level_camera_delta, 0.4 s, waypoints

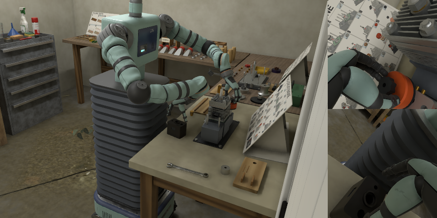R 81 600 1255, 0 100 0, -78 0 63, 81, tips 13 -11 103, 18 89 104, 3 90 106. L 354 551 1374, 0 100 0, -64 0 77, 36, tips 13 -15 104, 17 -64 106, 4 -63 105. Base. Camera 694, 1 41 91, 100 -3 0

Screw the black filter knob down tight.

R500500500500500500500t500500500i500500500m500500500 L500500499500453499501t500501500i500500500m500500500 B500500500
